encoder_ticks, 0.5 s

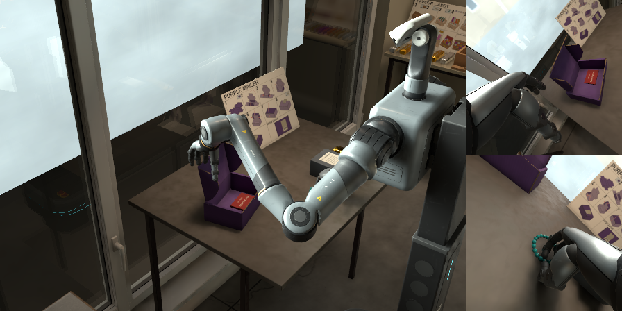R joints 22 62 -88 120 -18 -59 100, 363 -144 -1, 1 -1 -100, 100 8 1, 0, tips 17 34 107, 25 54 109, 6 44 70, -13 40 62. L joints 10 60 9 116 72 -83 -3, 535 369 320, -2 1 -100, -88 47 2, 93, tips 16 8 123, 29 -102 125, 6 -101 125, -17 -101 121. Torso joints 751. Camera -403 1477 1263, 51 -68 -53, -80 -60 0
2294,2757,1043,3417,1846,1372,3188,0,17,34,107,25,54,109,6,44,70,-13,40,62,2160,2735,2150,3372,2867,1108,2013,93,16,8,123,29,-102,125,6,-101,125,-17,-101,121,751

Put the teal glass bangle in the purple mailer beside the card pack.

2297,2771,1048,3446,1857,1360,3177,0,18,38,106,25,50,107,6,44,64,-13,40,58,2158,2735,2153,3372,2868,1108,2011,93,17,8,124,29,-102,125,6,-102,125,-18,-102,121,751
